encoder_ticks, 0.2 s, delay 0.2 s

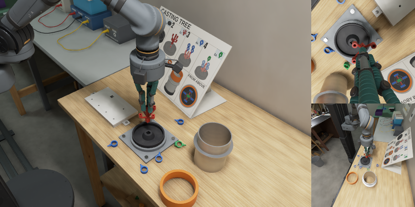R joints 39 16 42 81 -18 68 105, 427 -450 980, -1 2 -100, -1 100 2, 11. Torso joints 804. Base. Camera 6 -960 1575, 50 56 -66, 75 -66 1
2490,2235,2525,2968,1838,2824,3247,11,804,0,0,2048

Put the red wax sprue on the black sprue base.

2512,2238,2548,2945,1836,2820,3216,0,804,0,0,2048
